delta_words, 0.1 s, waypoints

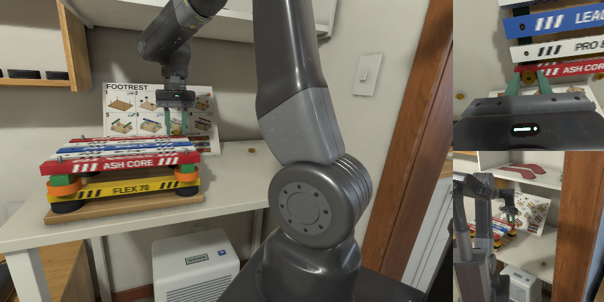R -149 150 661, 0 100 0, -95 0 -30, 35. Base. Camera 286, 1 30 95, 100 -4 0

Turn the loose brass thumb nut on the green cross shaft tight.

R right 0 tipright 1 close 35 B500499500
